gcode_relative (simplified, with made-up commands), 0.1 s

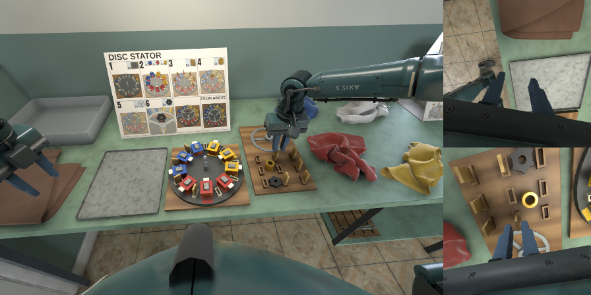R 511 -234 72, 0 0 -100, 0 100 0, 16. L 393 364 148, 1 0 -100, 93 -37 1, 41. Base. Camera 109 -9 509, 69 -7 -72, -11 -99 0

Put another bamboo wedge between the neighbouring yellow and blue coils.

T1 G91 G1 X-0.2 Y0.0 Z-4.8
